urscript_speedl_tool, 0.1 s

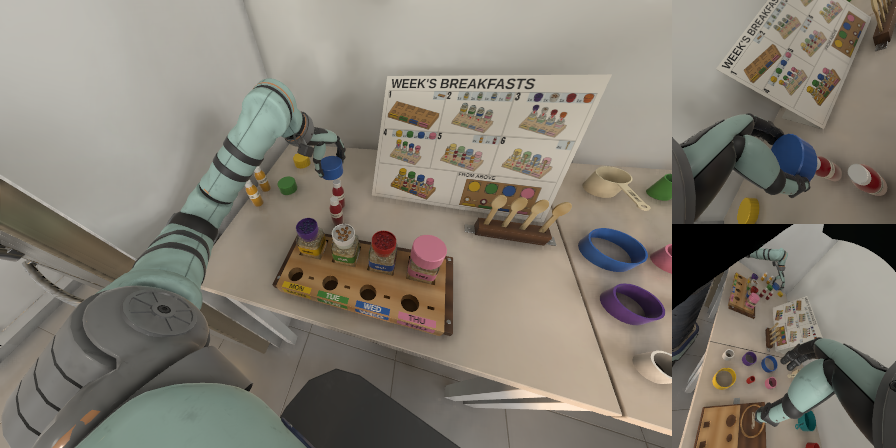R 626 93 -58, 0 100 0, -57 0 82, 64, tips 12 1 105, 18 78 105, 4 78 105. L -55 334 456, 0 100 2, -71 2 -71, 52, tips 13 -8 105, 18 -72 105, 3 -72 105. Base. Head 33 40. Camera 1278, -10 77 63, 99 12 0

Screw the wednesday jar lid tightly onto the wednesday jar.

speedl(in_tool([-0.003, 0.000, 0.003, 0.00, 0.00, 0.00]), a=5) # right
rq_move(52) # right
set_thumb([0.000, 0.000, 0.000]) # right
set_index([0.000, 0.000, 0.000]) # right
set_middle([0.000, 0.000, 0.000]) # right
speedl(in_tool([0.264, 0.068, -0.034, -0.02, 0.01, 0.62]), a=5) # left
rq_move(138) # left
set_thumb([0.000, 0.000, 0.000]) # left
set_index([0.000, 0.000, 0.000]) # left
set_middle([0.000, 0.000, 0.000]) # left
set_base([0.000, 0.000, 0.00])
set_head([0.00, 0.00])
